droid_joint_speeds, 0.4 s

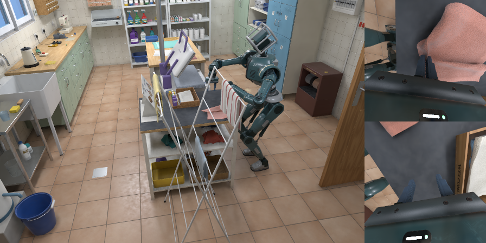R joints 81 13 -73 86 -103 104 160, 481 -13 118, 5 -1 -100, 100 -1 5, 54. L joints 58 51 -62 118 74 -101 -29, 392 208 39, 0 0 -100, 100 0 0, 4. Torso joints 323. Base. Camera 1034 2109 1134, -11 -84 -52, -99 15 -4

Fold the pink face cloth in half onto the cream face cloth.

[0.00, 0.00, 0.00, 0.00, 0.00, 0.00, 0.00, 0.51, -0.02, -0.01, -0.02, -0.03, -0.03, 0.03, -0.02, 1.00, 0.000, 0.000, 0.000, 0.000]
